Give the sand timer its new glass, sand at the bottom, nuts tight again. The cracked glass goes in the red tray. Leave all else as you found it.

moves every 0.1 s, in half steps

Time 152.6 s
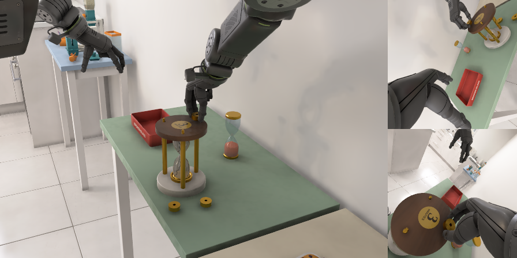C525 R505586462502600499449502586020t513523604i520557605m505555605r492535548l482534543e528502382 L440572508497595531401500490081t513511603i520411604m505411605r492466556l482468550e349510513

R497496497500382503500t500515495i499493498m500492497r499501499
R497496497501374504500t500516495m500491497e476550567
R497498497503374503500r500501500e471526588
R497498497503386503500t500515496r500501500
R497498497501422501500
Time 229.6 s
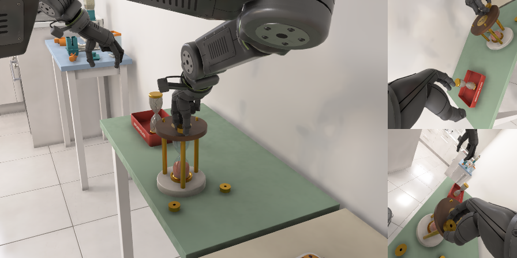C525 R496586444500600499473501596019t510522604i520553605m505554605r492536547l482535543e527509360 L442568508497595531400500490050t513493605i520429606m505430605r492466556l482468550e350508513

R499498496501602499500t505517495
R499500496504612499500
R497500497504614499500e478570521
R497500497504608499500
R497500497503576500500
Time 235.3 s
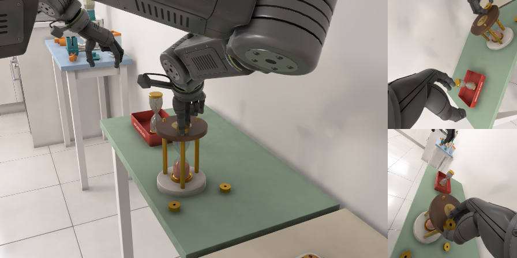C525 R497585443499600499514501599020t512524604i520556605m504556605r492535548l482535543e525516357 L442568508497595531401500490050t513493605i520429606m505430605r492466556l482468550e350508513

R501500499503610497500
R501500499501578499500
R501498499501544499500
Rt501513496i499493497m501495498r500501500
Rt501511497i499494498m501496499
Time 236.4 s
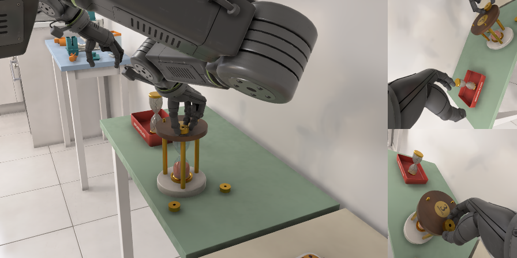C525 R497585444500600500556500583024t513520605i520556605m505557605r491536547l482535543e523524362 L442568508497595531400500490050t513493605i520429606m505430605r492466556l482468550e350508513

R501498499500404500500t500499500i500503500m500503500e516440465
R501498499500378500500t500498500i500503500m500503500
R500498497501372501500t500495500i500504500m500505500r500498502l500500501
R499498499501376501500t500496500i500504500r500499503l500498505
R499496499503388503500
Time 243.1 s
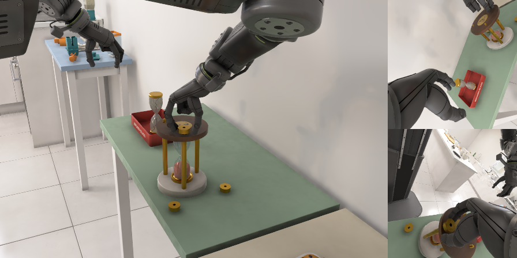C525 R498585443501600500405501531035t513515605i520563605m505563605r492534555l482533550e528508374 L442568508497595531401500490050t513493605i520429606m505430605r492466556l482468550e350508513

R497500500500394500500e486502593
R499498499500426500500
hold
hold
R499500496
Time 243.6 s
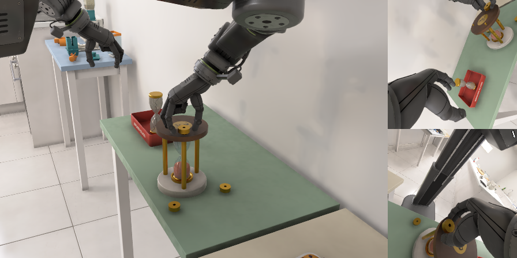C525 R497585444500600500402500482035t513515605i520563605m505563605r492534555l482533550e526508386 L442568508497595531400500490050t513493605i520429606m505430605r492466556l482468550e350508513

hold
hold
hold
R500500497t500503500i500498500m500497500
Rt500509500i500492500m500492500
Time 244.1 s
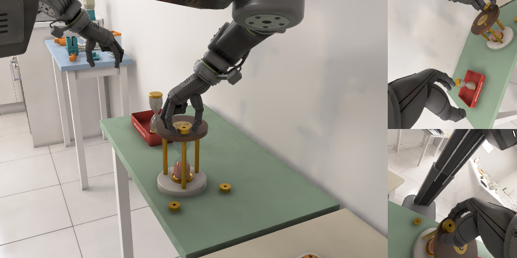C525 R497586444500600500402500482034t513516605i520562605m505562605r492534555l482533550e526508386 L442568508497595531400500490050t513493605i520429606m505430605r492466556l482468550e350508513

R502498496500502500500t500502500i500499500m500499500
Rt500508498i499497499m500497499r500500499
R500498497500504500500t500500499i500496500m500496500r499500500
Rt500499500i500496500
R497500497501504499500t500499500i500502500m500501500r500500501
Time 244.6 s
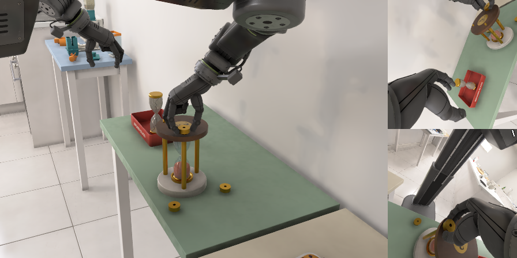C525 R497585444500600500401500484024t512520604i520556605m505557605r491534555l482533550e526508385 L442568508497595531400500490050t513493605i520429606m505430605r492466556l482468550e350508513

R499500499501508499500t501507499i499500499m500499499r500500499
R500500497500536500500t501513497i499496499m500495498r500500498l500500498
R500498497500570500500t501516496i499494499m500493498e510494449
R499496496500604500500r500500497l501500498
R497496497501622499500t502515496i499493498m499492497l501500498e512476417
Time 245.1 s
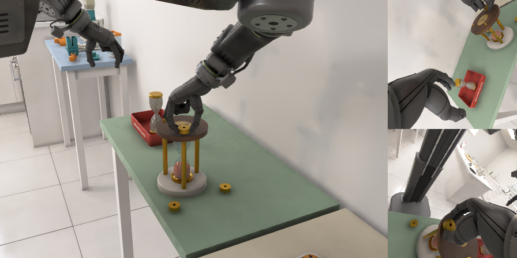C525 R498586444501600499401501516020t512523604i520556605m506556605r492533553l482533548e528507378 L442568508497595531400500490050t513493605i520429606m505430605r492466556l482468550e350508513

R497496497503624500500r500500498
R499498499503618500500r500500498l500500498
R499498499501604501500r500500498e504468458
R500498500501590501500
R500498500503580503500t503514496r500501498l500501498
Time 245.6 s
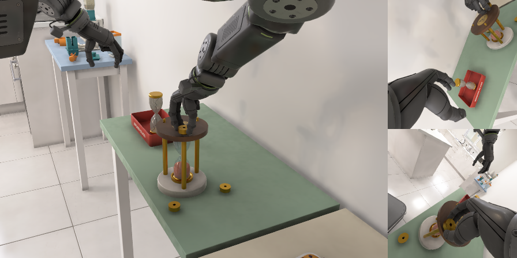C525 R498586443501600499443502582020t512524604i520556605m505556605r492533550l482533545e529501366 L442568508497595531401500490050t513493605i520429606m505430605r492466556l482468550e350508513

R501498499503576503500
R501498499503578500500
R503496500501584499500
R501496499501598499500i499492498m500493498r500501499l500501499
R500496500501610499500
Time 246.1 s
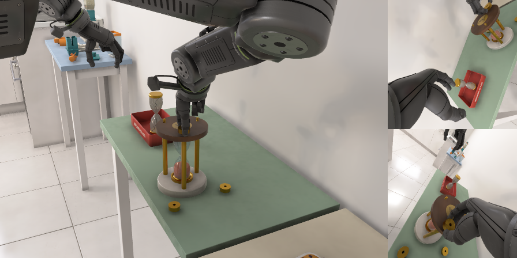C525 R498586443500600498496502600020t513524604i520556605m505556605r492534548l482534543e527511358 L442568508497595531400500490050t513493605i520429606m505430605r492466556l482468550e350508513

R500498500504614499500
R500498500504608499500e486556538
R500498500504578499500t501514496r500501499
hold
hold
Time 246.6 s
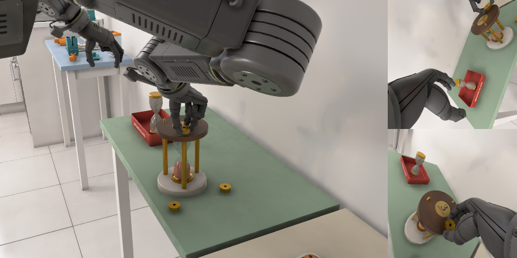C525 R498586443499600501557500582020t512523604i520555605m505555605r492536547l482535543e524522362 L442568508497595531400500490050t513493605i520429606m505430605r492466556l482468550e350508513

R500500500499504499500
hold
hold
hold
Rt501508498i499497499m500497499
R500498500500492500500t501500500i500501500m500499500
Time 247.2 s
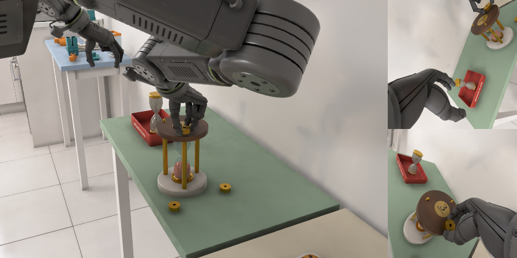C525 R498586443500600500559500581020t512522604i520555605m505555605r492536547l482535543e524522362 L442568508497595531400500490050t513493605i520429606m505430605r492466556l482468550e350508513

R501498499500466500500t500499500m500501500
R501498499500434500500t500499500i500502500m500502500
R501498499500404500500t500499500i500502500m500503500
R501498499500386500500t500499500i500503500m500503500e519426485
R500498497501386501500t500496500i500505500m500506500r500500502l500499503
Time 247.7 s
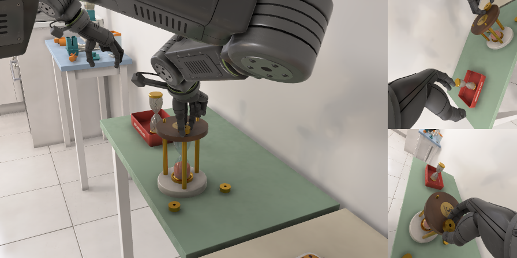C525 R498586444500600499517501599026t512519604i520558605m505558605r492536547l482535543e526515358 L442568508497595531400500490050t513493605i520429606m505430605r492466556l482468550e350508513

R500498497501394501500r500499503
R499496499501408501500i500503501r500498506l500499505
R501496501501418501500m501501500r500500504l500500503e514430556
R501496501501424499500r500500503l500500502e506470541
R500496500500422500500l500500501
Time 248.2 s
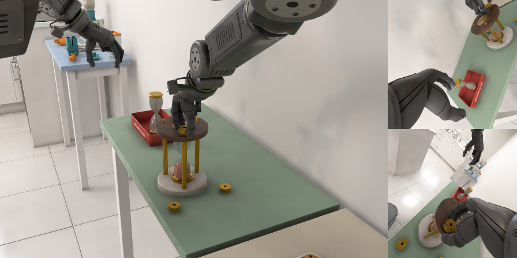C525 R498586443501600499452501588034t512516604i520563606m505563605r492535553l481534548e529500366 L442568508497595531401500490050t513493605i520429606m505430605r492466556l482468550e350508513

R496496498501408501500t501500500r500499503l501499502
R494496497500392503500
R494496500501378504500
R496496501501374504500e491528580
R496498501501380504500
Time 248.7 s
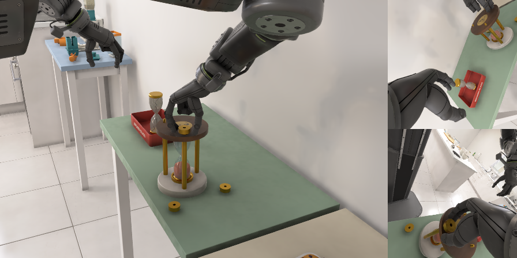C525 R498586443501600499405501531035t513516604i520563606m506563605r492534556l482533550e528507374 L442568508497595531401500490050t513493605i520429606m505430605r492466556l482468550e350508513

R497500500501394501500e486502590
R497500497500426500500
hold
hold
hold
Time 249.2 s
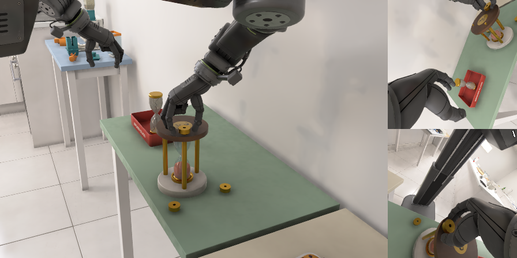C525 R497586444500600500402499482035t513516604i520563606m506563605r492534556l482533550e526507386 L442568508497595531400500490050t513493605i520429606m505430605r492466556l482468550e350508513

hold
hold
hold
Rt500503500i500496500m500498500
R501498499t500508500i500494500m500492500
R501498499500502500500t500510500i500494500m500490500
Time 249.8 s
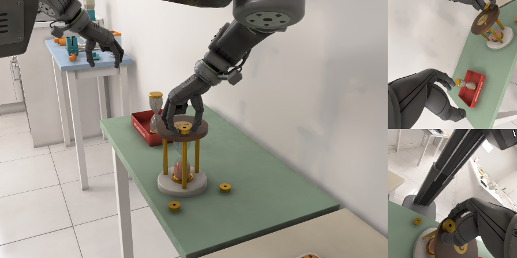C525 R497586444500600500402500482028t513519604i520559606m506560605r492534556l482533550e526507386 L442568508497595531400500490050t513493605i520429606m505430605r492466556l482468550e350508513

R501498499500504500500t500504500i500494500m500495500
Rt500501500i500498500m499500500
Rt500507498i499496498m499497498r500500499
R500500497500502500500t501513496i499494497m500494497r500500497l500500498
R500500497500510500500t501511497i499494498m500495498
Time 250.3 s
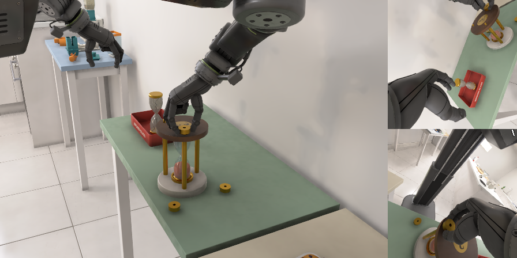C525 R498586444500600500401500484021t512523604i520556605m505556605r492534554l482533549e527507386 L442568508497595531400500490050t513493605i520429606m505430605r492466556l482468550e350508513

R499498499501538499500t501511497i499493499m500495499r500500497l501500498
R497496497501572499500l501500498e511492445
R497496497501606499500m500494498r500500498
R499496496500624500500r500500498l500500498e512476417
R499498496501624501500t502512497r500500498l500500498
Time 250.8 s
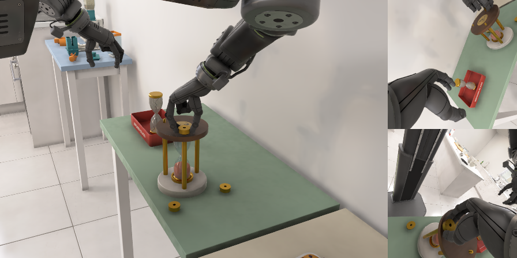C525 R498586444501600499406501534020t512523604i520556606m505555605r492534551l483533546e529506375 L442568508497595531400500490050t513493605i520429606m505430605r492466556l482468550e350508513

R500498497501618501500t503514496i499493498m500494498r499500498
R500498497501602501500t503515496i499492498m499493498r499501498l500501498e503476453
R501498499501588501500t503515495i499491497m499492497e500494462
R500498497501578501500r500501499
R500498497503574500500r500501499l500501499
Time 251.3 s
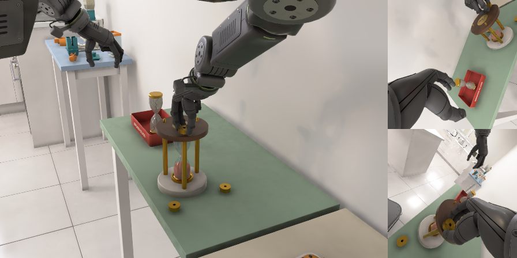C525 R498586443500600499452501588020t513523604i520556605m505555605r491534548l482534543e529502364 L442568508497595531400500490050t513493605i520429606m505430605r492466556l482468550e350508513

R501498499503576500500
R503498500503582500500
R501498499501596499500
R500496500501610499500t501513497i499492498m500494498r500501499
R500498500501616499500t501515496i499491498m500493498e481570515
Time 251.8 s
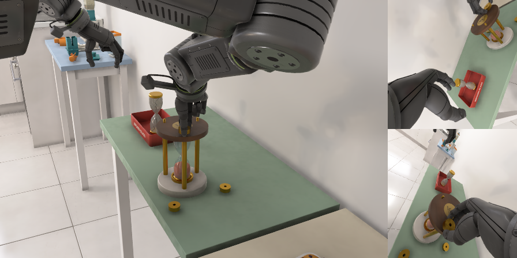C525 R498586443499600499511502599020t513523604i520556605m505555605r492535547l482535543e526515357 L442568508497595531401500490050t513493605i520429606m505430605r492466556l482468550e350508513

R500498500503612497500e485560539
R500498500503580497500
Rt502516495
hold
R499500499500504500500
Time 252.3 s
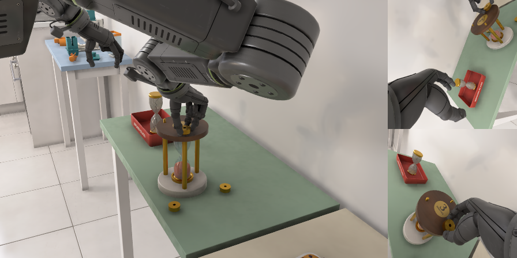C525 R498586443500600500559500581020t512522604i521555605m505554605r492536547l482535543e523523362 L442568508497595531400500490050t513493605i520429606m505430605r492466556l482468550e350508513

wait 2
R499498499
Rt501509498i499496499m500497499
Rt501500500i500500501m500499500
R499498499500478500500t500499500i500501500m500501500
R499498499499442499500t500499500i500502500m500502500e510464479
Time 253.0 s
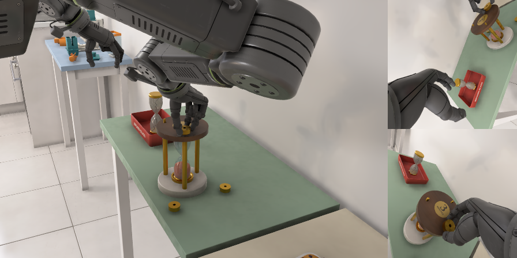C525 R498586444500600500554500584023t512520604i521556606m505556605r492536547l482535543e524523361 L442568508497595531400500490050t513493605i520429606m505430605r492466556l482468550e350508513

R499498499499406499500t500499500m500502500
R500498497499380501500t500498500i500503500m500503500
R502498496500374503500t500494500i500506500m500506500r500499503l500500502e523412503
R500498497503382503500t501496500l500499502
R503496500504396502500r500499505l500498505e521406557
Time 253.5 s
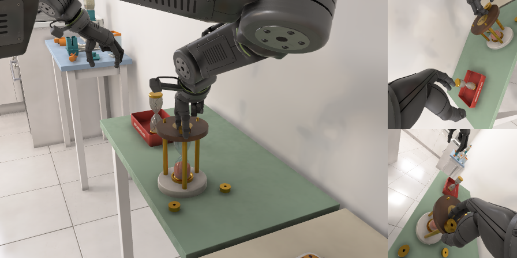C525 R497586443500600498476501597034t512516604i521562606m505562605r492535549l482534545e528508359 L442568508497595531401500490050t513493605i520429606m505430605r492466556l482468550e350508513

R503496500503408500500l500499503e513438557
R503496503501410499500
R499494501501404501500r500500502l501500501
R494494500501390501500
R494494500501374504500r500500502l500500501
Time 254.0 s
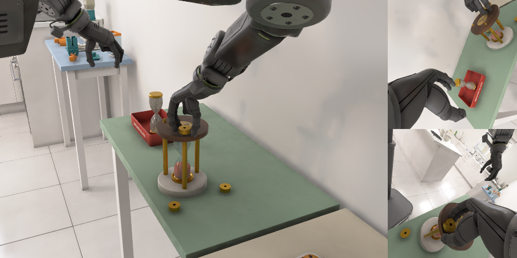C525 R498586443502600499420502559035t513515604i521563606m505563605r492534553l482533548e529504368 L442568508497595531400500490050t513493605i520429606m505430605r492466556l482468550e350508513

R497496500501368504500l500500501e491532583
R497498500501370504500l500500501
R497500500500390503500r500499501l500500501
R497500500500428500500l500500501
R497500497500464500500
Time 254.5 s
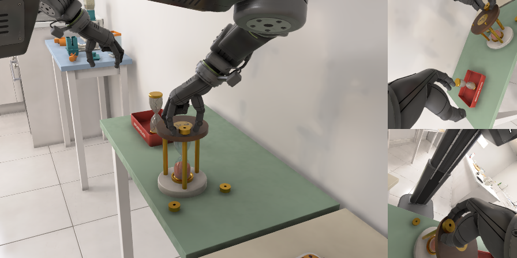C525 R498586444499600500401499487035t513515604i521563606m505563605r492534555l482533549e527509383 L442568508497595531401500490050t513493605i520429606m505430605r492466556l482468550e350508513

R499498496
hold
hold
hold
hold
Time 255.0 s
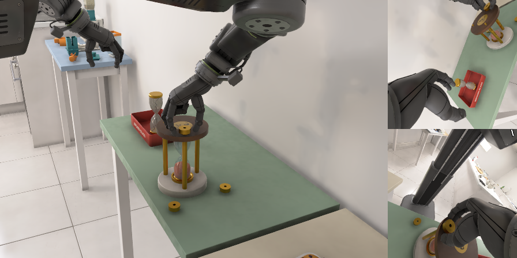C525 R498586444499600500401499485035t513515604i521563606m505563605r492533555l482533550e527509385 L442568508497595531400500490050t513493605i520429606m505430605r492466556l482468550e350508513

Rt500505500i499494500m500495500
R500500497t500510500i499493500
R500500497500502500500t500510500i500493500m501495500
R500500497500504500500t500504500i500494500m501495500
Rt500500499i500497500m500497500
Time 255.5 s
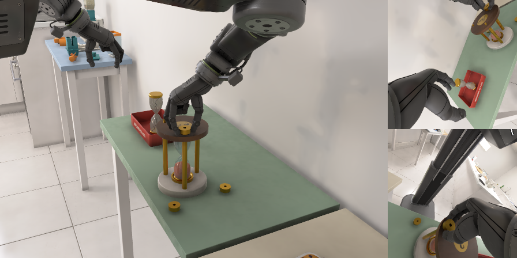C525 R498586444499600500401499486022t512521605i520556606m506556606r492533555l482533550e527509384 L442568508497595531400500490050t513493605i520429606m505430605r492466556l482468550e350508513

Rt501507498i499495498m500497499
R500498497501502499500t501514496i499493497m499496497r500500498l501500498
R500498497500508500500t502518495i499491497m500494497
R500498497500536500500r500500497e506492475
R499496499500570500500m500494498l500500498
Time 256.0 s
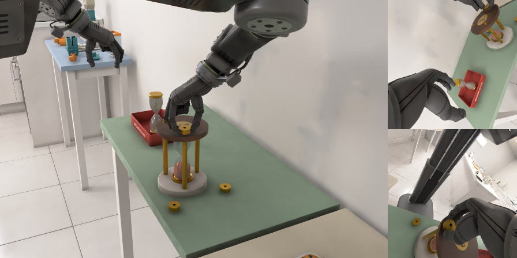C525 R498586444500600500400500497020t512523604i521555605m506556605r492533553l482533548e527509383 L442568508497595531400500490050t513493605i520429606m505430605r492466556l482468550e350508513

R497496497501602499500r500500498
R497496497500618500500r500500498l500500498e511476418
R497496497500620500500
R499498499500614500500r500500498l501501498
R499498499503602500500e504464463
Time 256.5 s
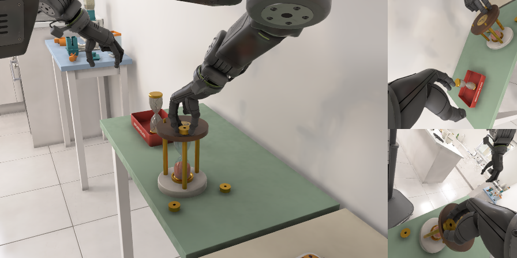C525 R498586443501600499428502570019t512524604i521555606m505556605r492533550l482534545e529504369 L442568508497595531401500490050t513493605i520429606m505430605r492466556l482468550e350508513

R499496499503590500500e501484463
R499496499503582503500t504515495i498490497r500501498l500500499
R499498499503578503500
R501498499501580501500
R503496500501584499500
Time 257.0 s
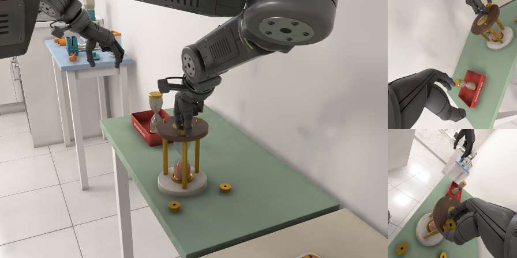C525 R498586443499600499478501598019t512523604i521555605m505556605r492534548l482534544e528506360 L442568508497595531400500490050t513493605i520429606m505430605r492466556l482468550e350508513

R500496500501596499500
R500496500501608499500
R500498500503614497500e483568517
R500498500503608497500e486556541
R500498500503576497500
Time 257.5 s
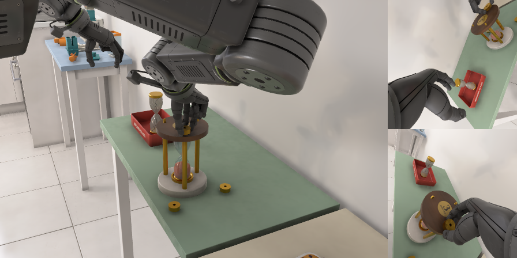C525 R498586443499600500549500587019t513523604i521555605m505555605r492534548l482534544e524520359 L442568508497595531400500490050t513493605i520429606m505430605r492466556l482468550e350508513

R500498500501542499500
hold
R499498499
hold
hold
Rt501508498i499495499m500497499
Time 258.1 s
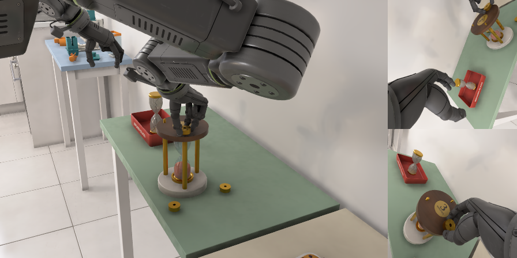C525 R498586443500600500559500581020t513523604i521554605m505555605r492534548l482534543e524523362 L442568508497595531400500490050t513493605i520429606m505430605r492466556l482468550e350508513

R500498500500492500500t500499500i500499500m500499500
R500498500500462500500i500501500m500501500
R500496500499424499500t500499500i500502500m500502500e513454471
R500498497497392500500t500499500i500503500m500503500
R502498496499376501500t500498500i500503500m500503500e521418493
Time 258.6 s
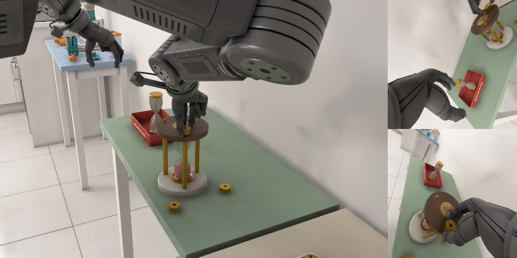C525 R498586444500600498520502598025t513519604i521557606m505558605r492534548l482534543e525517358 L442568508497595531400500490050t513493605i520429606m505430605r492466556l482468550e350508513

R503498497501378501500t500495500i500507500m500505500r500500502l500500502
R501496499503388503500t500496500i499506500m500505500r500499503l500499503
R503496500504404502500l500499502e517418561
R504496502503414500500r500500505l500499504e509460544
R501496501501408499500r499501503e499516525
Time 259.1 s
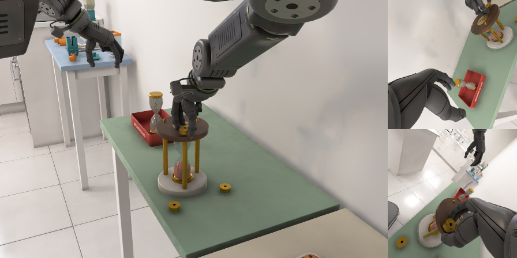C525 R498586444501600499448501585035t513515604i520563606m505563605r492533553l482533548e529501365 L442568508497595531401500490050t513493605i520429606m505430605r492466556l482468550e350508513

R494494500501396501500r499501503l500500503
R493494498500378503500r500500502
R496496498501368504500
R497498500501368504500e489526593
R497500500500376503500e488508600
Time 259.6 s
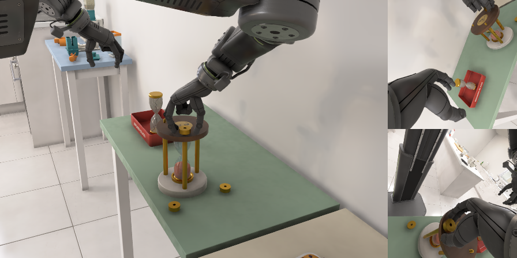C525 R498586443500600500401500516036t513515604i520564606m505563605r492534555l482533550e528509375 L442568508497595531401500490050t513493605i520429606m505430605r492466556l482468550e350508513

R497498500500412503500
R499498499500450500500
hold
hold
hold
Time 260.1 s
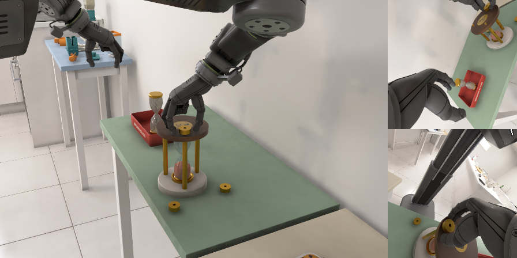C525 R498586444500600500401500486036t513515604i520564606m505563605r492534555l482533550e527509384 L442568508497595531400500490050t513493605i520429606m505430605r492466556l482468550e350508513

hold
hold
Rt500502500i500497500m500498500
R499500496500502500500t500508500i500491500m500493500
Rt500504500i500498499m500496500
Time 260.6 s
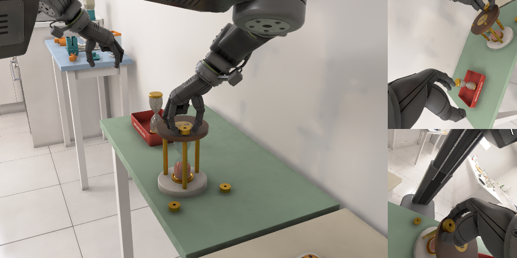C525 R498586444500600500401500486026t513520604i520558606m505559605r492534555l482533550e527509384 L442568508497595531400500490050t513493605i520429606m505430605r492466556l482468550e350508513

R499498496500504500500t500506499i500497499m500497499r500500499
R500498497t501511498i499494499m500495499r500500498l500500498
R500498497500504500500t501516496i499491499m500493498r500500497l501500498
Ri499493498
R499498499500508500500t501515496i499492498m500492498r500500498l501501498
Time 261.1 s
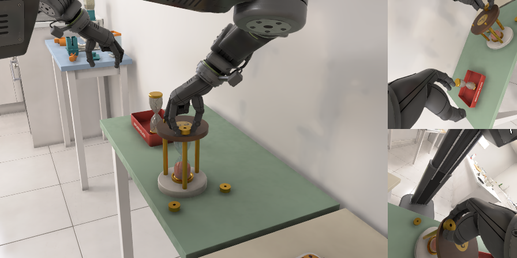C525 R498586443500600500401500489020t513523604i520556605m505557605r492534553l483533548e527509383 L442568508497595531400500490050t513493605i520429606m505430605r492466556l482468550e350508513

R499498499500534500500r500500498
R499498499501568499500r500500498l500500498e508492451
R497498497501598499500r500500498l500500498
R497498497501614499500e509480422
R499498499501618501500r500500498l500500498
